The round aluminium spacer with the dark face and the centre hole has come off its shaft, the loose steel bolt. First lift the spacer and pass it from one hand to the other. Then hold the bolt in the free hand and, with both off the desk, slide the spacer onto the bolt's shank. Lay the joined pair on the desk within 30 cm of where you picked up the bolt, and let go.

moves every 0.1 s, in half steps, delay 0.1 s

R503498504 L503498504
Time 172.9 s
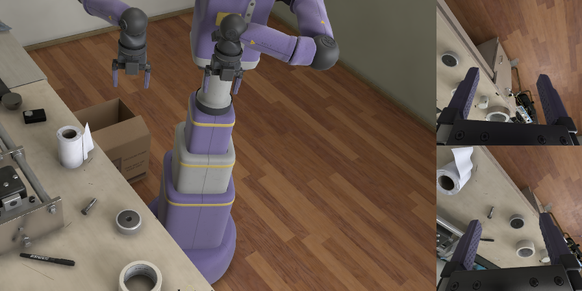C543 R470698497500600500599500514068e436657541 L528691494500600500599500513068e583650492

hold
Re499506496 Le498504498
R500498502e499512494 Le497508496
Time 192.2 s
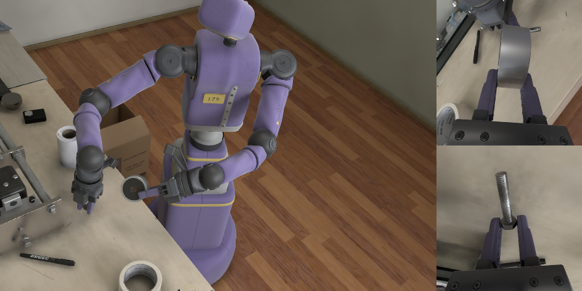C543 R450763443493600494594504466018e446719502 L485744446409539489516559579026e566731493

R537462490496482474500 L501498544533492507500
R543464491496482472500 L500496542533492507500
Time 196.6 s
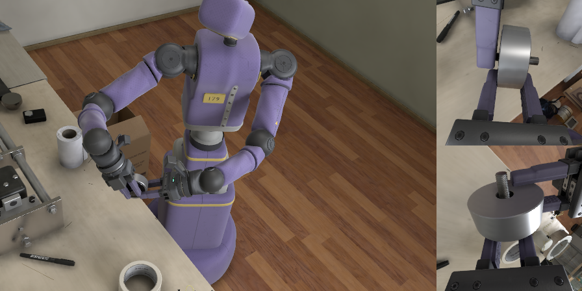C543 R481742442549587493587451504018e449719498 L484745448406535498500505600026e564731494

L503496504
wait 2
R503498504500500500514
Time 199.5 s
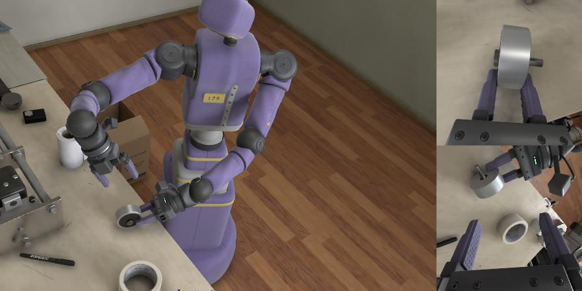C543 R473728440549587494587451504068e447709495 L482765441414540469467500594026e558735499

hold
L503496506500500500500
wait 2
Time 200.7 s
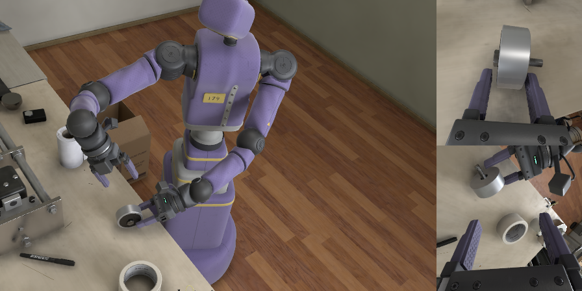C543 R473728440549587494587451504068e447709495 L483764441414540470467500594039e559736499

L537472517
L546458521500500500529
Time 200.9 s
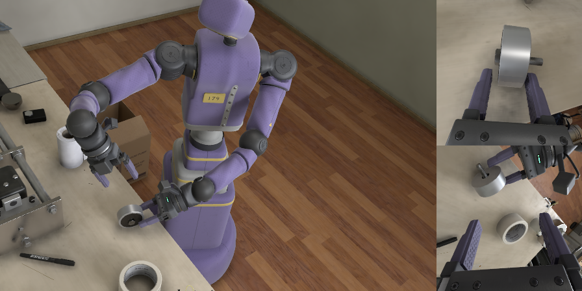C543 R473728440549587494587451504068e447709495 L485764441414541469467500594039e562737499

L550448523
L546448521
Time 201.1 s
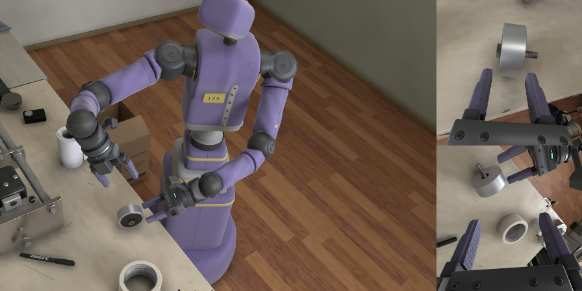C543 R473728440549587494587451504068e447709495 L489761443414541469467500594039e569739500

L533458517
L520470511
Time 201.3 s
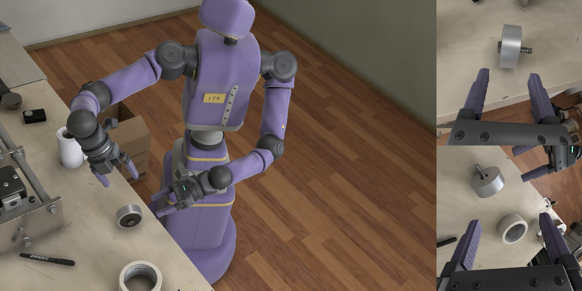C543 R473728440549587494587451504068e447709495 L495754445414541469466500594053e575740500

L509484505
hold
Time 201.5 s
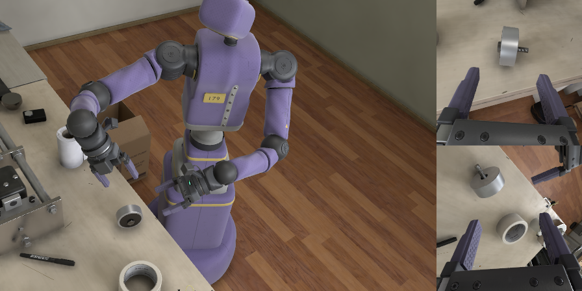C543 R473728440549587494587451504068e447709495 L497751446414541469466500594068e578740500

L503498504
hold
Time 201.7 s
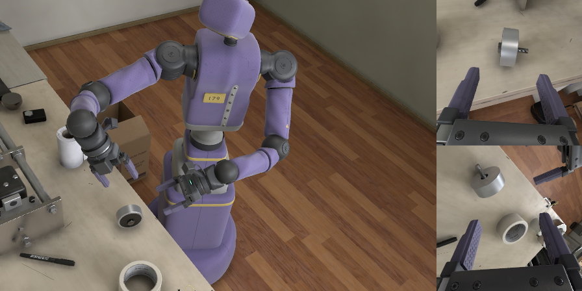C543 R473728440549587494587451504068e447709495 L498750446414541469467500594068e578739500

hold
hold
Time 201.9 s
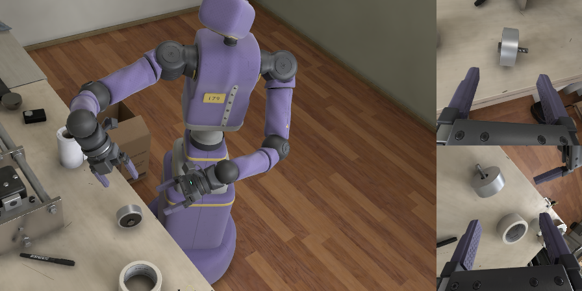C543 R473728440549587494587451504068e447709495 L498750446414541469467500594068e578740500

hold
L500498502
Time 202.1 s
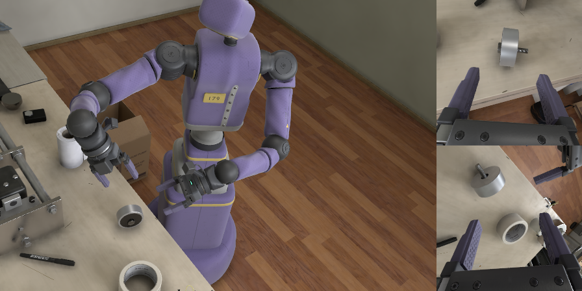C543 R473728440549587494587451504068e447709495 L498750446414541469467500594068e578740500

hold
L500498502
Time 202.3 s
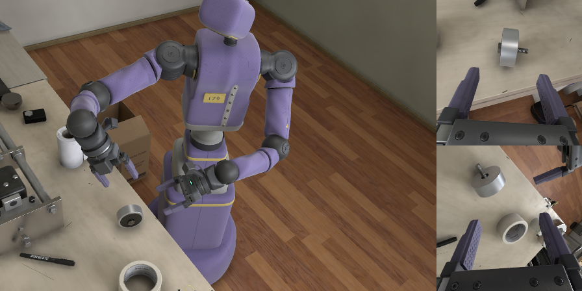C543 R473728440549587494587451504068e447709495 L498750446414541470467500594068e578740500

hold
hold
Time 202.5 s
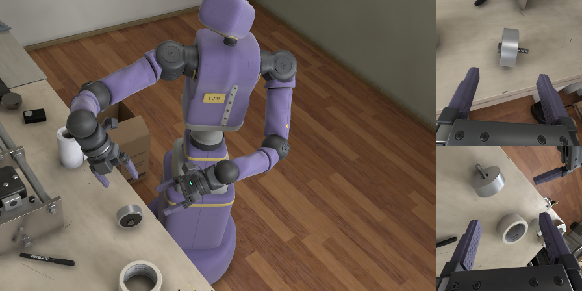C543 R473728440549587494587451504068e447709495 L498750446414541470467500594068e578739500

hold
hold
